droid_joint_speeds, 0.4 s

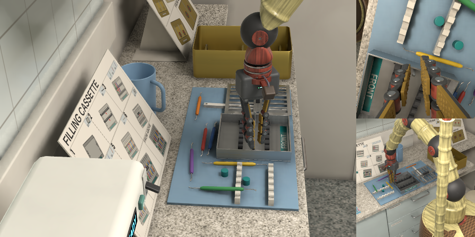R joints 11 30 30 85 0 34 73, 621 -119 88, 0 0 -100, 99 11 0, 17. Torso joints 387. Camera 934 1060 884, -9 -85 -52, -99 13 -4

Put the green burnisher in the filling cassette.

[-0.22, 0.24, -0.13, -0.30, 0.01, 0.21, -1.06, 0.87, 0.000]
